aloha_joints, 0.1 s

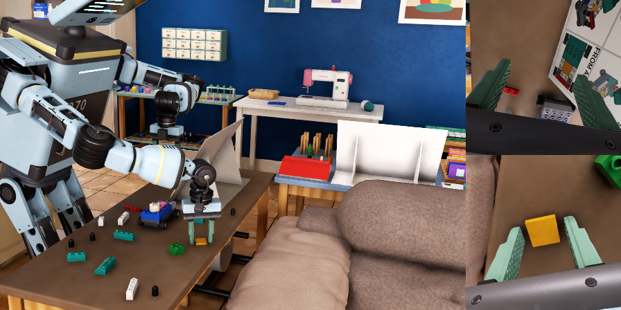R joints 81 14 -82 54 67 -75 -81, 580 -138 14, 1 0 -100, -86 -51 -1, 46. L joints 89 42 -88 131 71 -91 -2, 330 147 158, 0 0 -100, 100 1 0, 70. Torso joints 465. Base. Camera 1056 -1364 655, -29 92 -28, 95 31 4
[1.547, 0.740, -1.540, 2.283, 1.240, -1.581, -0.028, 0.64, 1.416, 0.252, -1.427, 0.934, 1.173, -1.301, -1.405, 0.41, 0.465, 0.000, 0.000, 0.000]

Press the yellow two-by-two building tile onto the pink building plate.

[1.546, 0.740, -1.540, 2.283, 1.240, -1.580, -0.029, 0.64, 1.415, 0.250, -1.427, 0.931, 1.172, -1.300, -1.405, 0.41, 0.465, 0.000, 0.000, 0.000]
